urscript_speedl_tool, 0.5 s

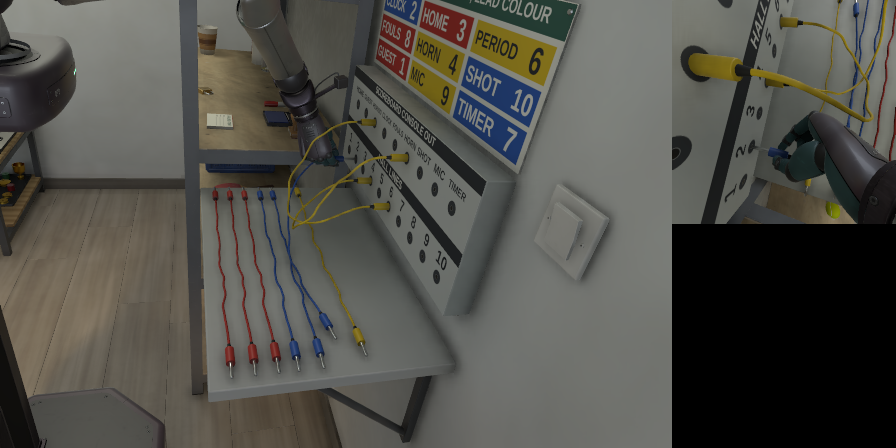R 58 457 1091, 43 63 64, 17 64 -75, 2, tips 17 35 124, 16 59 125, 7 45 62, -10 43 55, -22 42 50. Base. Camera 607, 7 51 86, 99 -13 0

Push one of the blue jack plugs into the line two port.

speedl(in_tool([0.010, 0.000, 0.007, 0.00, 0.00, 0.00]), a=5)
rq_move(255)
set_thumb([0.000, 0.000, 0.000])
set_index([0.000, 0.000, 0.000])
set_middle([0.000, 0.000, 0.000])
set_ring([0.000, 0.000, 0.000])
set_little([0.000, 0.000, 0.000])
set_base([0.000, 0.000, 0.000])
